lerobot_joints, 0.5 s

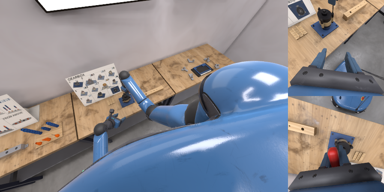R joints -11 22 86 0 -109 -13, 556 -124 157, 0 0 -100, -41 91 0, 22. L joints -20 -18 120 22 -68 145, 394 20 136, 39 -52 -76, -80 -60 0, 60. Torso joints 831. Base. Camera 90 -31 881, 45 -24 -86, -47 -88 0
{"right_j1.pos": -10.9, "right_j2.pos": 22.3, "right_j3.pos": 86.4, "right_j4.pos": -0.1, "right_j5.pos": -108.8, "right_j6.pos": -13.2, "right_grip.pos": 23, "left_j1.pos": -19.6, "left_j2.pos": -18.1, "left_j3.pos": 119.7, "left_j4.pos": 22.5, "left_j5.pos": -68.0, "left_j6.pos": 144.6, "left_grip.pos": 64, "t1.pos": 830.8, "forward.pos": 0.0, "left.pos": 0.0, "turn_left.pos": 0.0}

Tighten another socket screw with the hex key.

{"right_j1.pos": -12.5, "right_j2.pos": 23.5, "right_j3.pos": 88.0, "right_j4.pos": -0.1, "right_j5.pos": -111.4, "right_j6.pos": -38.6, "right_grip.pos": 0, "left_j1.pos": -19.6, "left_j2.pos": -18.1, "left_j3.pos": 119.7, "left_j4.pos": 22.5, "left_j5.pos": -68.0, "left_j6.pos": 144.6, "left_grip.pos": 64, "t1.pos": 830.9, "forward.pos": 0.1, "left.pos": 0.0, "turn_left.pos": 0.0}
